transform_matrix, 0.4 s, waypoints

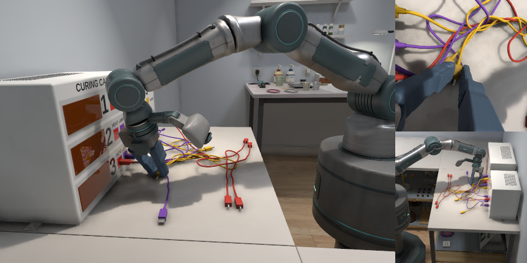R 538 415 18, -4 -38 -92, -99 -14 10, 13. Base. Camera 164 904 314, 45 -84 -30, -88 -47 -3
matrix: 0.164 -0.986 -0.038 0.538 -0.914 -0.137 -0.383 0.415 0.372 0.097 -0.923 0.018; gripper: 0.013
base: 0.000 0.000 0.000

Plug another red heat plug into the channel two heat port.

matrix: 0.164 -0.986 -0.042 0.537 -0.913 -0.135 -0.385 0.415 0.373 0.102 -0.922 0.020; gripper: 0.000
